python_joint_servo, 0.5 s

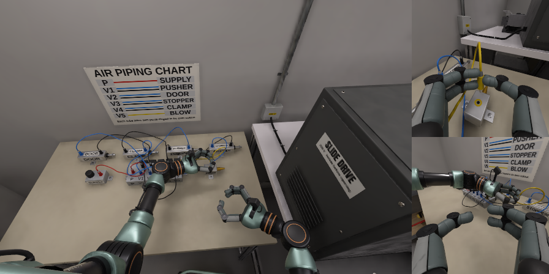R joints -26 -4 115 73 -62 5, 385 -25 171, 49 85 -21, 87 -50 0, 22, tips 0 -20 129, 12 19 130, -12 19 130. L joints 11 -3 68 80 -56 -5, 586 21 110, 52 -83 -21, -85 -53 0, 4, tips 0 11 128, 12 -8 130, -12 -10 130. Torso joints 810. Base. Camera 131 8 769, 66 7 -75, 10 -100 0
right.servo_j([-0.462, -0.071, 2.008, 1.278, -1.081, 0.083])
right.gripper.move(0.022)
right.move_thumb(0.000, -0.020, 0.129)
right.move_index(0.012, 0.019, 0.130)
right.move_middle(-0.012, 0.019, 0.130)
left.servo_j([0.186, -0.049, 1.193, 1.394, -0.969, -0.087])
left.gripper.move(0.004)
left.move_thumb(0.000, 0.011, 0.128)
left.move_index(0.012, -0.008, 0.130)
left.move_middle(-0.012, -0.010, 0.130)
torso.move(0.810)
base.move(0.000, 0.000, 0.000)

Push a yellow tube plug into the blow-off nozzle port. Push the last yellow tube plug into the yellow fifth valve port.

right.servo_j([-0.478, -0.064, 2.014, 1.291, -1.077, 0.071])
right.move_middle(-0.012, 0.019, 0.131)
left.servo_j([0.210, -0.049, 1.092, 1.453, -0.949, -0.181])
left.gripper.move(0.000)
left.move_thumb(0.000, -0.003, 0.118)
left.move_index(0.012, 0.004, 0.122)
left.move_middle(-0.012, 0.004, 0.122)
